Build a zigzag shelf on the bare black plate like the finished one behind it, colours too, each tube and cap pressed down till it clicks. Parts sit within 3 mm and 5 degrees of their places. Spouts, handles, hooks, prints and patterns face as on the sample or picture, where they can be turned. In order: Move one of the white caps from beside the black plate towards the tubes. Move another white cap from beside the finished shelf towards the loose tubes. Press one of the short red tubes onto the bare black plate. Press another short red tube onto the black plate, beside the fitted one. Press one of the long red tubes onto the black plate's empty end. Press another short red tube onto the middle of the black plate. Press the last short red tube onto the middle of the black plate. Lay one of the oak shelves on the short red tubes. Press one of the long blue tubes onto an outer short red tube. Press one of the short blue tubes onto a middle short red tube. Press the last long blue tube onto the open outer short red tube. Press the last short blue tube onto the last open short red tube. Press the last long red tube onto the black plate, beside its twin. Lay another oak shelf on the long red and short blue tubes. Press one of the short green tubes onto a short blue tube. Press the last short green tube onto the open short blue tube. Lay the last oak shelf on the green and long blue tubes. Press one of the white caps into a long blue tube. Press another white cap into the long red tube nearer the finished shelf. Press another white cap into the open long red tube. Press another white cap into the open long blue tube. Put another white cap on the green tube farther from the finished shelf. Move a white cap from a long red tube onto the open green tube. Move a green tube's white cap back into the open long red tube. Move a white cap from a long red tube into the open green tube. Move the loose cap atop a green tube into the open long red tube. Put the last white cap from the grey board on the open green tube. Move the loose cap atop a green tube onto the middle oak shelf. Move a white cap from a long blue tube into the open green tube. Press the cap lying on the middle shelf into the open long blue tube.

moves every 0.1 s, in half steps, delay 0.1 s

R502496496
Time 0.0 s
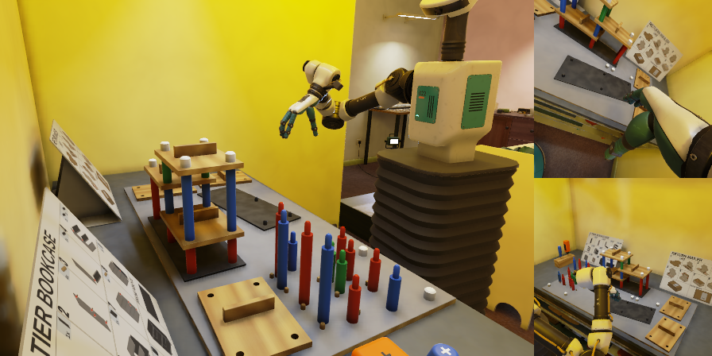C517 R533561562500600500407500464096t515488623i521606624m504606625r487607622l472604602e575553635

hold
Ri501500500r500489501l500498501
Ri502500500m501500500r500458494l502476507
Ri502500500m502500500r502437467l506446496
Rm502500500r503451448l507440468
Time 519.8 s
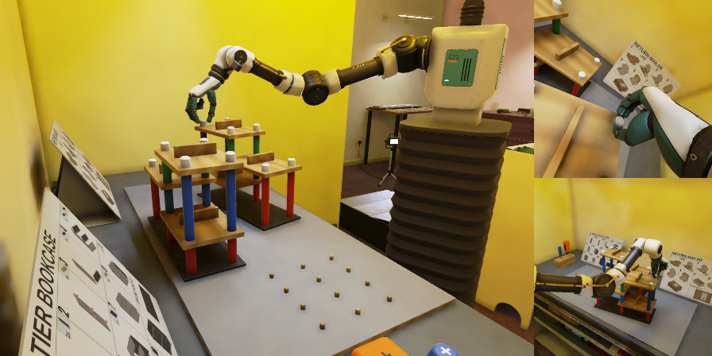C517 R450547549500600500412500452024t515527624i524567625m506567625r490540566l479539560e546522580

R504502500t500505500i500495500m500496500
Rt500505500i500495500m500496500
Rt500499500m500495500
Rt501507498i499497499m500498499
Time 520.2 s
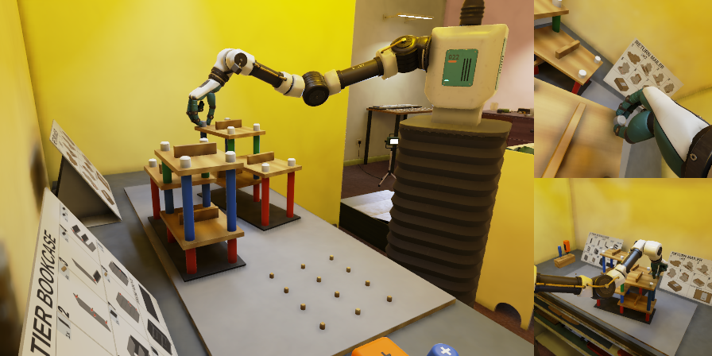C517 R450549549500600500412500452015t515531625i524561626m506563625r490540566l479539560e546522580

Rt502520492i498492496m499493496r500500498l500500498
Rt504531487i498488495m499489494r500500497
Rt504531487i498486495m499487494l501500497
R504490500t504530486i497485494m500487494r500500497
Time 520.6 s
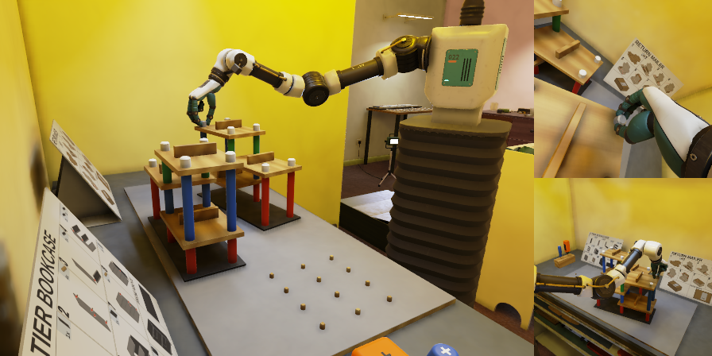C517 R450549549500600500412500452011t515534624i524560625m506561624r490540564l479539558e546522580

R504488500t504531486m500486493r500500497l501501497
Rt503530486r500500497
Rt503529487m499486494r500500497l500500498
Rt503528487i497486494m499487494r500500497l500500498
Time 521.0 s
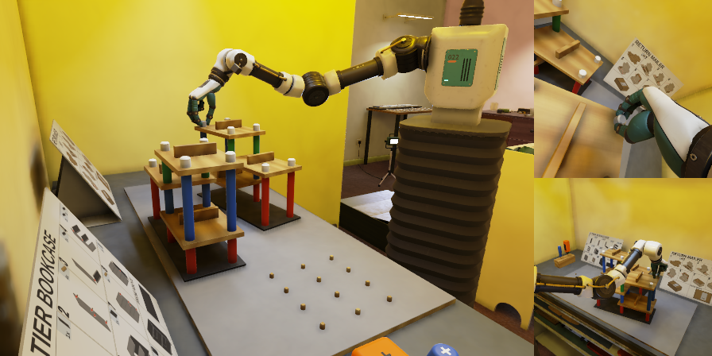C517 R450549549500600500412500452011t515534624i524560625m506561624r491540561l480540555e546522580

Rt503527488i498487495m499488494l500500498
Rt502521492i498490496m500491496
R504492502t501507498i499497499m500497499r500500501l500500501
R504496500t500499500i500501500m500501500
Rt500497500i500503500m500503500
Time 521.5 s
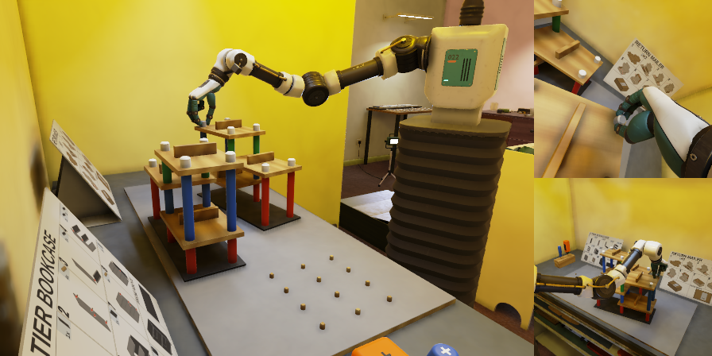C517 R450549549500600500412500452013t515533624i523560625m505561625r491540559l479540553e546522580

R506496501t500496500i500505500m500505500
Rt500484500i500517500m501518500r500500502l500500502
R504496502t500482499i500516500m501516500
R504488502t500488500
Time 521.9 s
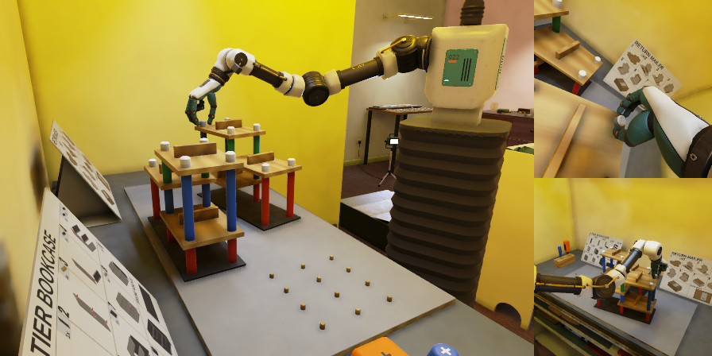C517 R450549549500600500412500452036t515522625i524572625m506573625r491540560l479540555e546522580

R506478501i500504500m500503500r499500502l500500502
R508464502
R512454504r500500502l500500502
R527444514r500500502l500500502
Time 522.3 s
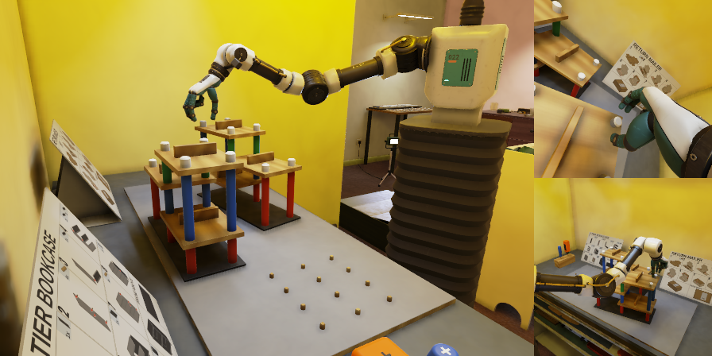C517 R450544549500600500412500452050t515514624i524579625m506580625r490540563l478539557e545521580

R540438523r500500502
R547442527r500500502
R544452523l501500501
R535466516
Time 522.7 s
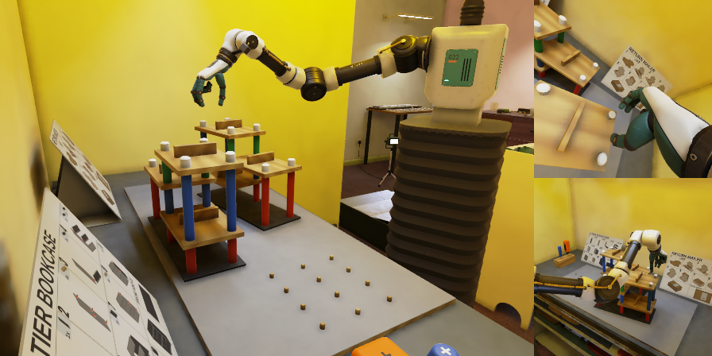C517 R457532554499600500412500452050t515514624i524579625m506580625r490540565l478539559e546519591

R523476508
hold
R505494498
hold
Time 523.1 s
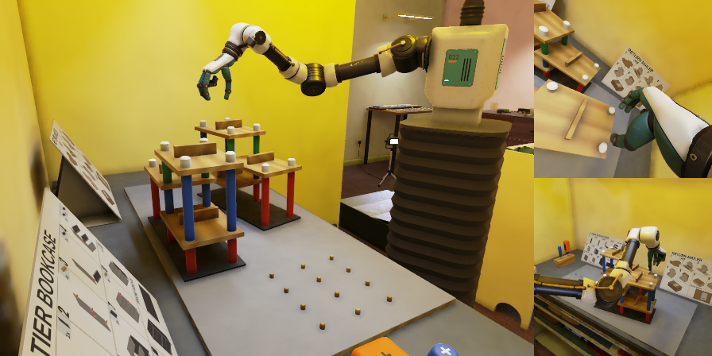C517 R461528555500600500412500452050t515514624i524579625m506580625r490540566l479539559e547515600

hold
hold
hold
hold
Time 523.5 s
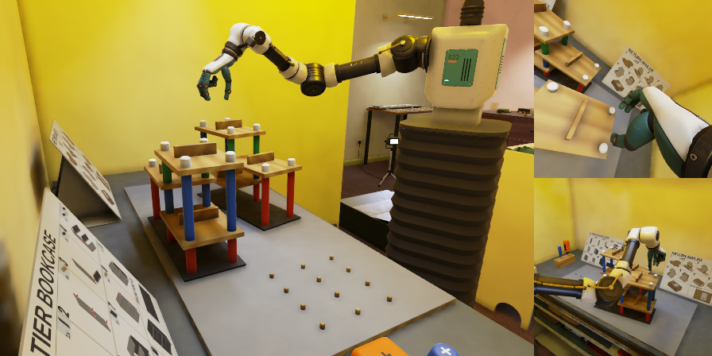C517 R461529555500600500412500452050t515514624i524579625m506580625r490540566l479539559e547515600

hold
hold
hold
hold
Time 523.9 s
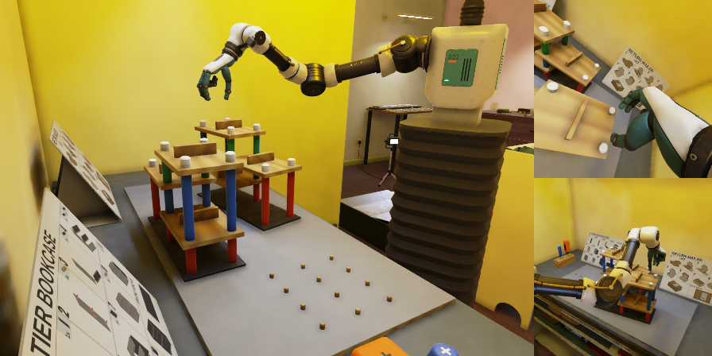C517 R461529555500600500412500452050t515514624i524579625m506580625r490540566l479539559e547515600

done
